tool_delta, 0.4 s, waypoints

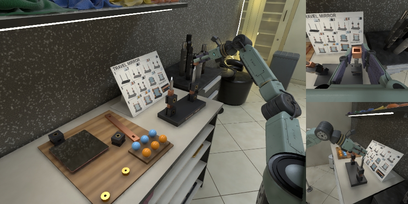R 257 335 1055, -64 50 58, 67 0 74, 25. Base. Camera 625, 1 50 87, 100 -1 0

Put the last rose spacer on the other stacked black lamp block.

R451498530500501500488 B500500500
